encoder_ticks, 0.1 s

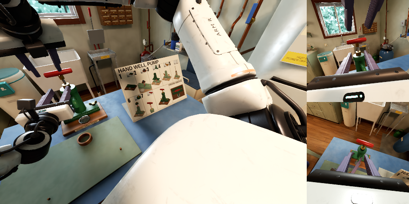R joints 131 28 -112 89 -91 73 68, 620 -154 334, 64 -8 -76, -13 -99 0, 50. L joints 95 5 -116 85 -16 -48 124, 654 -155 231, 83 -56 0, -56 -83 0, 49. Torso joints 373. Base. Head -55 40. Camera 119 -69 491, 44 -62 -64, -82 -58 0
3542,2362,772,3064,1016,2874,2821,50,3129,2107,730,3016,1862,1498,3462,49,373,0,0,2048,1424,2505

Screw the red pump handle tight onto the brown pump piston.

done
